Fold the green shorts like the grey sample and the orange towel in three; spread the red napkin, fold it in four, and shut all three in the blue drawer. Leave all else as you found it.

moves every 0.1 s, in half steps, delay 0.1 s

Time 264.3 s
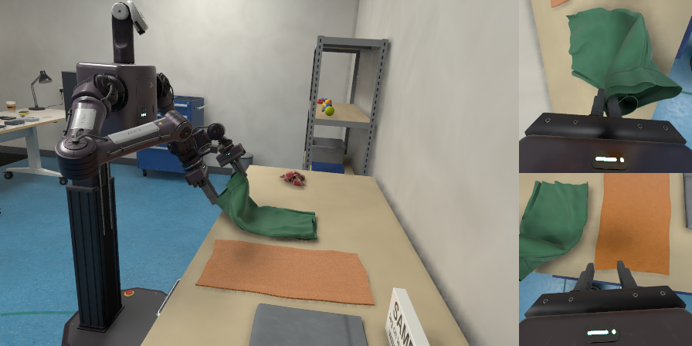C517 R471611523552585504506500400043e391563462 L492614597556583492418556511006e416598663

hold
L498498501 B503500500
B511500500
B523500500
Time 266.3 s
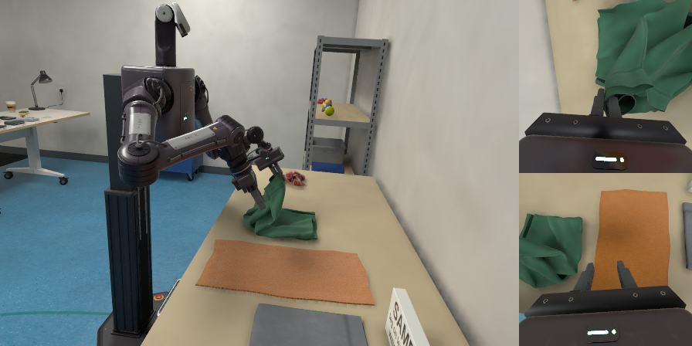C517 R511612518552585504506500400043e431563457 L532614592556583492418556511006e455598657

hold
R497498502
hold
hold
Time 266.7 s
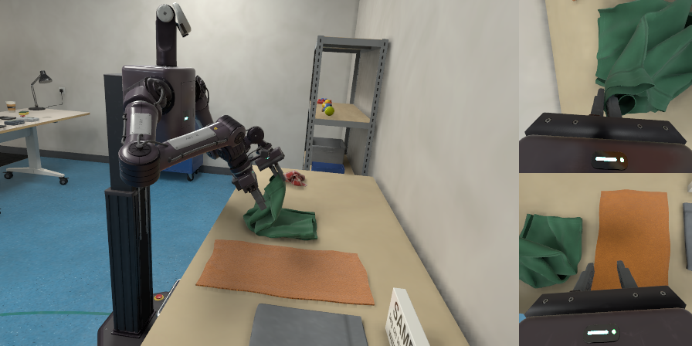C517 R511612518552585504506500400043e431563457 L532614592556583492418556511006e455598658

hold
hold
hold
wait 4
L511508498501500509500
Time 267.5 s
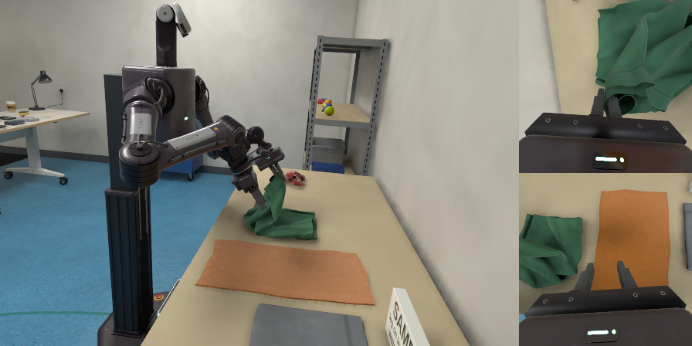C517 R511612518552585504506500400043e431563457 L532614592556583492418556511006e455598658

L522520498502500520500
L526524496504500523500
L526522496504500523500
L524520497502500522500
